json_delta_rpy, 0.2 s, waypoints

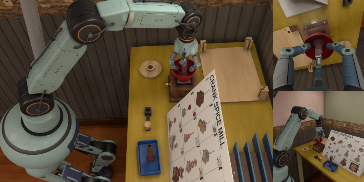R 494 229 965, -1 0 -100, -80 60 1, 51, tips 0 -33 146, 29 17 147, -29 17 147. Base. Camera 484 -588 1925, -14 57 -81, 99 12 -8

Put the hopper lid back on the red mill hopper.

{"arm": {"position": {"x": 0.0, "y": 0.0, "z": 23.9}, "thumb": {"thumb_x": 0.0, "thumb_y": -0.1, "thumb_z": 0.0}, "index": {"index_x": 0.4, "index_y": 0.1, "index_z": 0.1}, "middle": {"middle_x": -0.3, "middle_y": 0.3, "middle_z": 0.1}}}
